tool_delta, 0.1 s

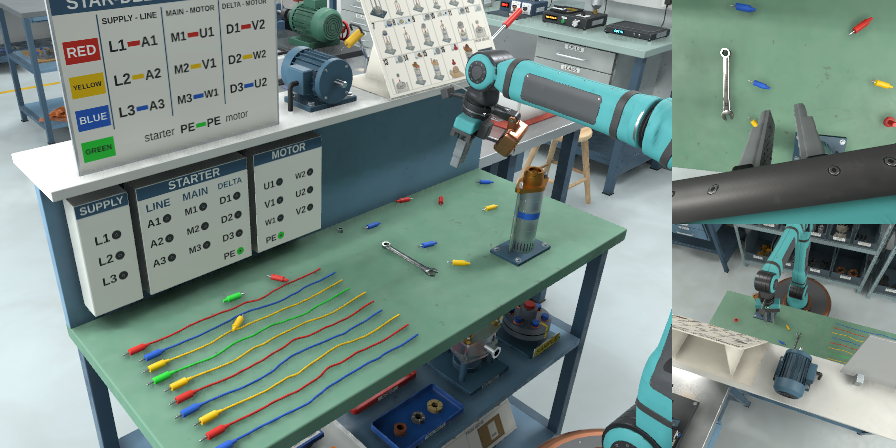R 297 593 1393, -18 98 12, 53 -1 85, 23. Base. Camera 811, 1 48 87, 100 -2 0

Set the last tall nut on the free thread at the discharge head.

R540473544502508496500 B500500500
